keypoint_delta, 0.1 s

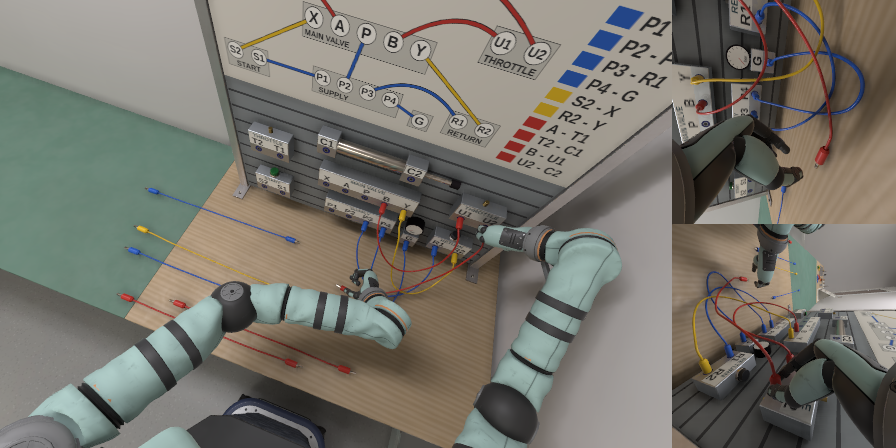R 391 567 321, 20 79 58, -96 5 27, 2, tips 14 29 104, 14 49 107, 6 38 52. L 118 746 257, -52 82 24, -40 2 -92, 13, tips 12 -22 104, 12 -58 106, 6 -37 62. Base. Camera 809, 9 86 50, 99 -11 0

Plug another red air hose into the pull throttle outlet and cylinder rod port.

R500501502497500501505499499t498518493i503479491m500500500 L499509500499502497504502504t500500500i500501500m500500500 B500500500
